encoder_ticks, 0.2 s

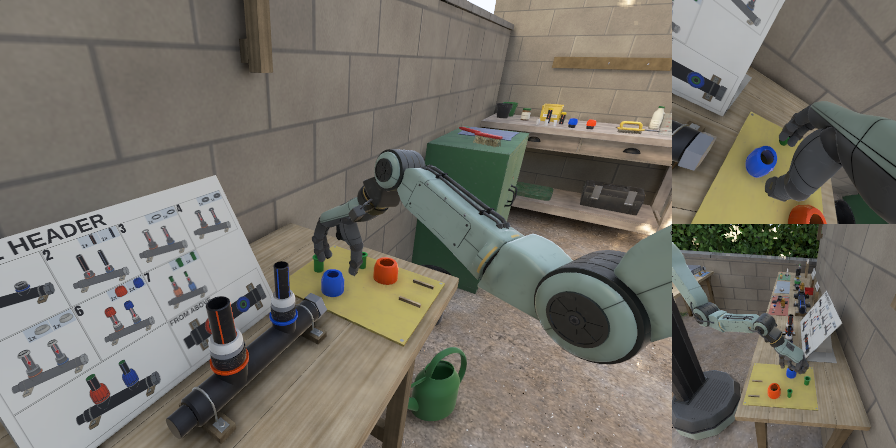R joints 15 27 79 9 -70 -15, 740 -120 72, 0 0 -100, 100 0 0, 67, tips 19 13 148, 30 99 150, 8 100 150, -13 48 80. Torso joints 730. Base. Camera 287 359 475, 63 -65 -43, -71 -70 2
2213,2352,2953,2153,1247,1878,67,19,13,148,30,99,150,8,100,150,-13,48,80,730,0,0,2048

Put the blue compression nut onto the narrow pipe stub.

2203,2342,2923,2150,1289,1882,67,20,13,149,30,99,150,8,100,150,-13,49,80,730,0,0,2048
